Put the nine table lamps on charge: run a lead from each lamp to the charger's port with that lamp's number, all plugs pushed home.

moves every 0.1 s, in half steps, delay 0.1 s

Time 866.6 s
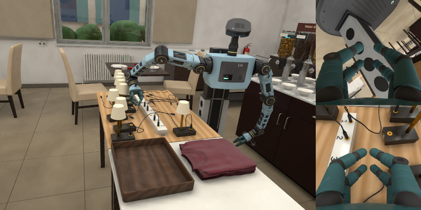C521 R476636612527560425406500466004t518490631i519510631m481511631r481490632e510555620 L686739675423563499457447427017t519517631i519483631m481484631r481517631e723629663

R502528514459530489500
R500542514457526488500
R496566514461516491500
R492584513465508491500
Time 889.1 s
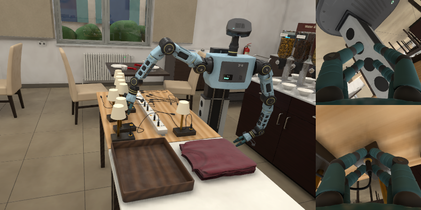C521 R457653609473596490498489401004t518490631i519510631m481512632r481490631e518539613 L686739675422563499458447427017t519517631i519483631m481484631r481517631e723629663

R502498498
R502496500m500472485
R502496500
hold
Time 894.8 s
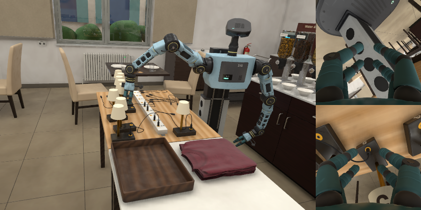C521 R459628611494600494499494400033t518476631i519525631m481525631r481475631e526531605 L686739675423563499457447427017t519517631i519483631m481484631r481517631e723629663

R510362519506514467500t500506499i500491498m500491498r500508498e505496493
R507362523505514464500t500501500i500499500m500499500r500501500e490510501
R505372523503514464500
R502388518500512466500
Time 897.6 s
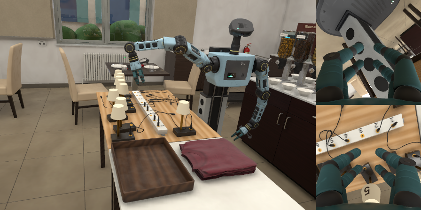C521 R480597604534594500501500400025t518479631i519521631m481521631r481479631e537536609 L689739701424563485471447420017t519517631i519483631m481484631r481517631e727629695

R575582542499522464500
R590582550497526463500
R599580557497528463500
R603576560497528463500
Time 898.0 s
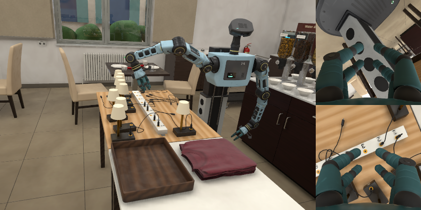C521 R494611611553585492487499401025t518479631i519521631m481521631r481479631e536537610 L689739701424563485471447420017t519517631i519483631m481484631r481517631e727629695

R605572564494528465500
R606570566492530467500
R606568570492530467500
R606566570490532466500
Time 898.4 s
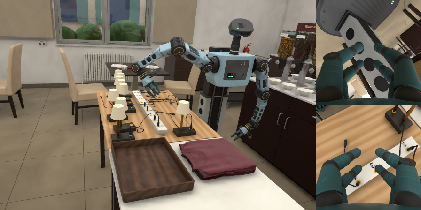C521 R510623621565573479471499404025t518479631i519521631m481521631r481479631e534539612 L689739701424563485471447420017t519517631i519483631m481484631r481517631e727629695

R606566572488532466500
R604566572486532466500
R600566569485528464500
R595566563485526464500
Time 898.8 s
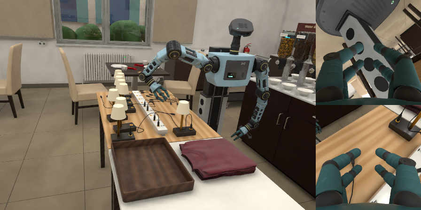C521 R527633632573557462454499411025t518479631i519521631m481521631r481479631e527547617 L689739701424563485471447421017t519517631i519483631m481484631r481517631e727629695

R582570551484520466500
R568574537484512470500
R545572524487504478500
R526566516492500485500
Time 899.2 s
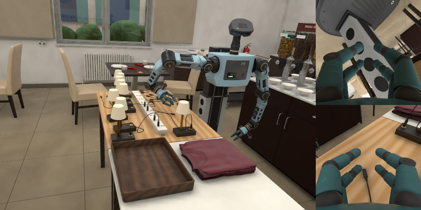C521 R538644638577540451447500415025t518479631i519521631m481521631r481479631e522565622 L689739701424563485471447421017t519517631i519483631m481484631r481517631e727629695

R513546508
R508526503498498498500
R504510501
hold
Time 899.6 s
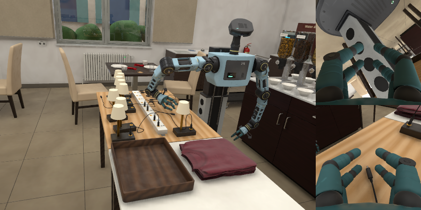C521 R540650639579536451448500415025t518479631i519521631m481521631r481479631e522571624 L689739701424563485471447421017t519517631i519483631m481484631r481517631e727629695

R502500500500500500500
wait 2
R500518498
R500534498
R500544498
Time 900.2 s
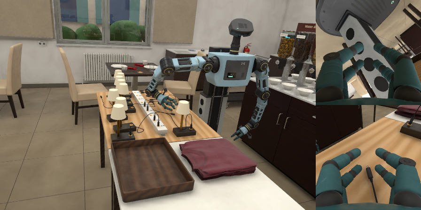C521 R540650639579536451448500415025t518479631i519521631m481521631r481479631e522572624 L689739701424563485471447421017t519517631i519483631m481484631r481517631e727629695

R500544500
R500536500500500500500
R502528500
hold
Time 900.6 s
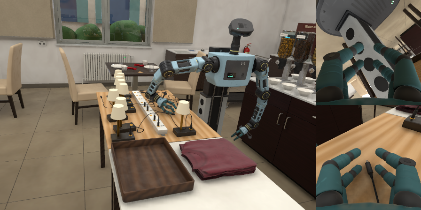C521 R539658639580536451448500415025t518479631i519521631m481521631r481479631e522579626 L689739701424563485471447421017t519517631i519483631m481484631r481517631e727629695

hold
hold
Rt500505500i500495500m500495500r500504500
hold
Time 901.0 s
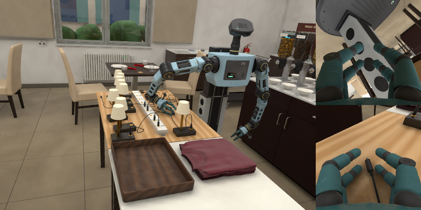C521 R539659639580536451448500415025t518479631i519520631m481521631r481479631e522580626 L689739701424563485471447421017t519517631i519483631m481484631r481517631e727629695

Rt500505500i500495500r500504500
Rt500505500i500495500m500495500r500504500
Rt500505500i500495500m500495500r500504500
Rt500505500i500495500m500495500r500504500
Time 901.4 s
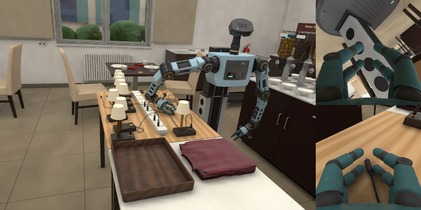C521 R539659639579536451448500415012t518486631i519514631m481515631r481484631e522580626 L689739701424563485471447421017t519517631i519483631m481484631r481517631e727629695

Rt500505500i500495500m500495500r500504500
Rt500505500i500495500m500500499r500499500
Rt500505500i500495500m500501500r500499500
Rt500503500m500499500r500501500
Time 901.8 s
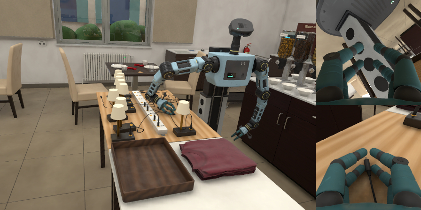C521 R539659639579536451448500415002t518492631i519509631m481513631r481485631e522580626 L689739701424563485471447421017t519517631i519483631m481484631r481517631e727629695

R500498498t500501499i500498499m500495499r500504499
R500488498t500499499i500499499m500496499r500505499
R502476498t500498499i500501499
R502456500t500497500i500502500m500498500r500504500
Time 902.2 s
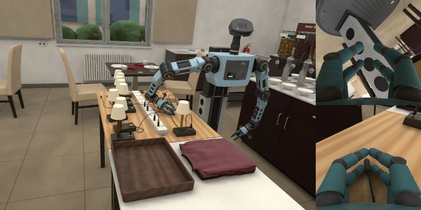C521 R539658639579536451448500415000t518493631i519507631m481512631r481486631e522579626 L689739701424563485471447421017t519517631i519483631m481484631r481517631e727629695

R502446500r500504500
R500454500i500502500r500505499
Rm500496499r500506499
R502488500
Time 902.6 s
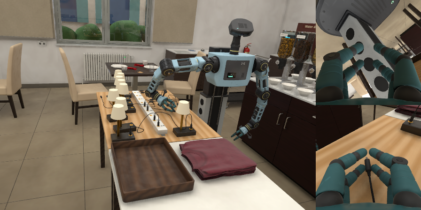C521 R539651639579536451447500415003t518490631i519509631m481513632r481487632e522573624 L689739701424563485471447421017t519517631i519483631m481484631r481517631e727629695

Rm500495498r500506498
Rm500494498r500507498
hold
R502494500500498500500m500493498r500507497
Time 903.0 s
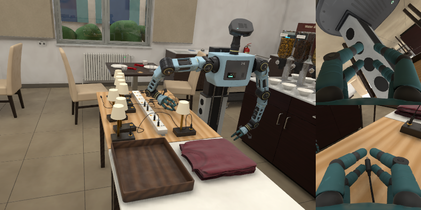C521 R539651639579536451448500415004t518490631i519510631m481513632r481487632e522572624 L689739701424563485471447421017t519517631i519483631m481484631r481517631e727629695

R499474504503494506500r500508497
R499452506506490513500
R492436503511484524500m500492497r500508497
R486430498514480530500m500491497r500509496
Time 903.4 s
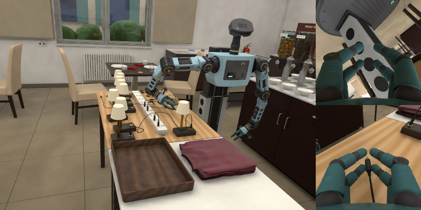C521 R539646640579540454450500413004t518490631i519510631m481513632r481488632e522564622 L689739701424563485471447421017t519517631i519483631m481484631r481517631e727629695

R475438489517478537500
R467448478517476539500m500491496
R454460468517476542500m500490496r500510496
R445468459515476542500
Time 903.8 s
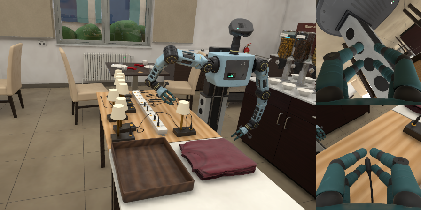C521 R535638638574559468461499408004t518490631i519510631m481512632r481488632e528546616 L689739701424563485471447421017t519517631i519483631m481484631r481517631e727629695

R434474451514478544500m500490496
R425482444512478544500m500489496r500511495
R417488439510478546500
R412492434508478545500r500512495
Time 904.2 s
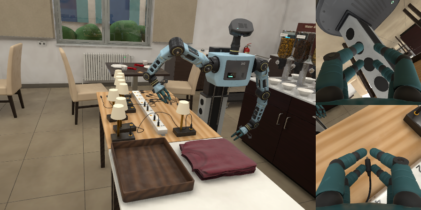C521 R524634631561577482473499404004t518490631i519510631m481512632r481488632e535536611 L689739701424563485471447421017t519517631i519483631m481484631r481517631e727629695

R406494429506478547500m500488495
R405496425504478547500
R403498423502478549500r500513495
R403500421500478548500m500487495
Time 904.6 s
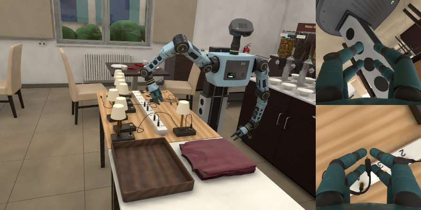C521 R510634622544589491484498401004t518490631i519510631m481512632r481488632e539533608 L689739701424563485471447420017t519517631i519483631m481484631r481517631e727629695

R406502419498478548500r500514494
R406502419498478548500
R410502418496478548500m500487494
R416504417494476548500m500486494r500515493
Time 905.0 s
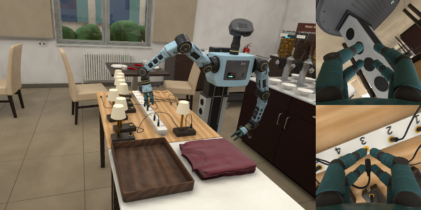C521 R493635608518598496499496400004t518490631i519510631m481512632r481488632e542533604 L689739701424563485471447420017t519517631i519483631m481484631r481517631e727629695

R424504416490476547500
R431506412488476547500r500516493
R439508409486476547500m500486494
R450514405486478547500
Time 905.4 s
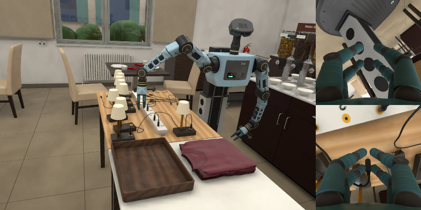C521 R480636594494600493514493401004t518490631i519510631m481511631r481488632e543534602 L689739701424563485471447420017t519517631i519483631m481484631r481517631e727629695

R464522405484478542500m500485494r500517492
R476528408485480536500
R488532420486482528500
R497530433489486521500r500518492
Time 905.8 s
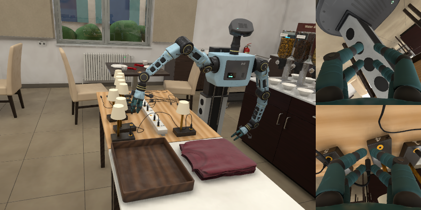C521 R473639579474595484527491404004t518490631i519510631m481511631r481488632e543536601 L689739701424563485471447420017t519517631i519483631m481484631r481517631e727629695

R501522458492492513500m500484493
R501512478495496507500
Rr500519491
hold
